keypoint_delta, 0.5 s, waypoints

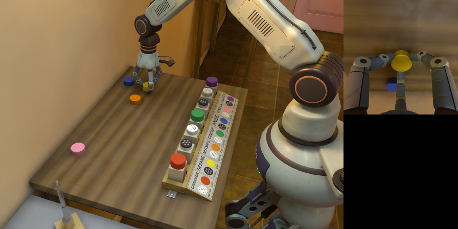R -67 689 1079, -1 100 0, -74 0 -68, 35, tips 0 -24 146, 23 14 145, -23 13 145. Base. Camera 1570, 2 61 79, 100 -4 0

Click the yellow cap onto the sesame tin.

R536472389490499490512499509t500523488i471482482m529483482 B500500500
